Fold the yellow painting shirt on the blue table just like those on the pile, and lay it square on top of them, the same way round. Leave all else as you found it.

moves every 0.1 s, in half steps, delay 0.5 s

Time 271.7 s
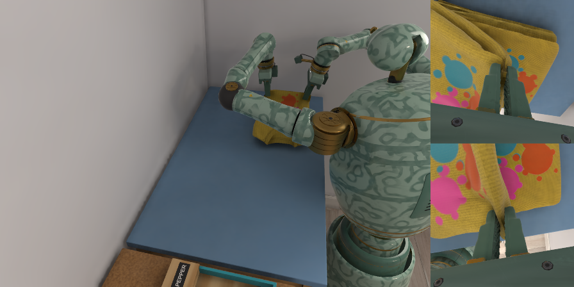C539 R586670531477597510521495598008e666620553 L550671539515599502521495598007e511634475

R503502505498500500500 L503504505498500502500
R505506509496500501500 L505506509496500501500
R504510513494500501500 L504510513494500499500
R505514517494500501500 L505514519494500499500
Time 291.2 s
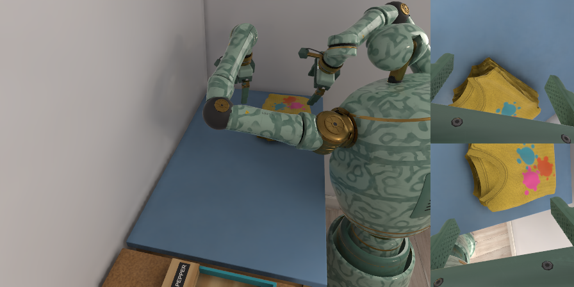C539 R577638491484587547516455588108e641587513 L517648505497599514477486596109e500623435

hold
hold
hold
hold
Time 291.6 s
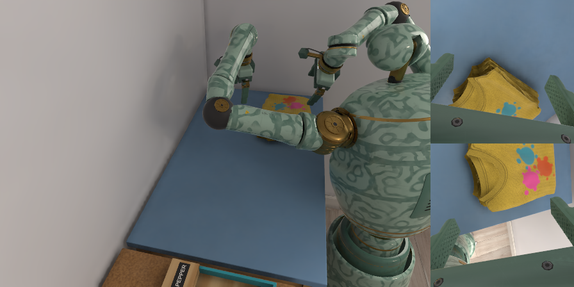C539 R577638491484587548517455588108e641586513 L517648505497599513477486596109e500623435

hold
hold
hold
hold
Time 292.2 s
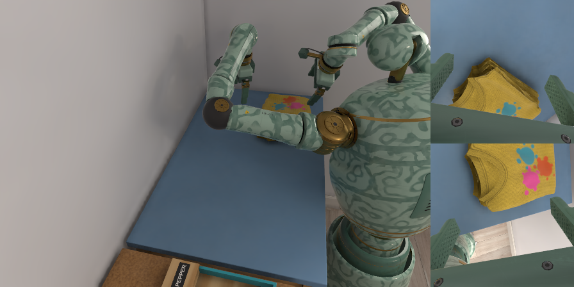C539 R577638491484587548517455588108e641586513 L517648505497599513477486596109e500623435

done
